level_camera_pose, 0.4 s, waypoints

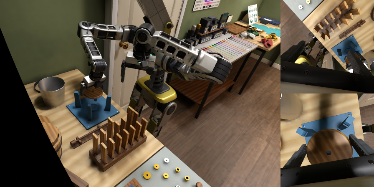R -181 718 881, -24 94 24, 72 0 70, 109. L 54 472 666, 0 100 0, -99 0 12, 110. Base. Camera 864, 9 62 78, 99 -14 0
R455680470476594524572500570109 L513618416500600500401500512110 B500500500

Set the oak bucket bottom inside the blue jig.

R455694471476594524572500570104
